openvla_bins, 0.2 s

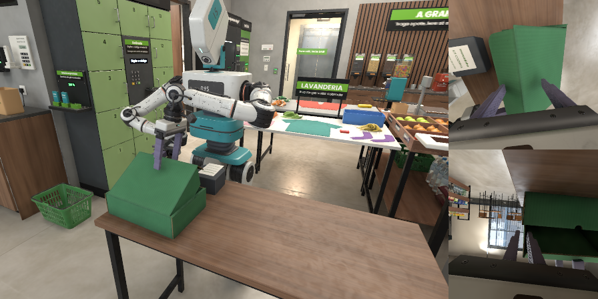R -332 65 1027, -43 46 -78, 90 12 -43, 20. L -217 46 913, -21 92 34, -40 24 -89, 99. Base. Camera 558, 2 -93 -36

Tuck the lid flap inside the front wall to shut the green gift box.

126 126 133 128 128 128 40 127 131 126 136 129 126 207 128 128 128
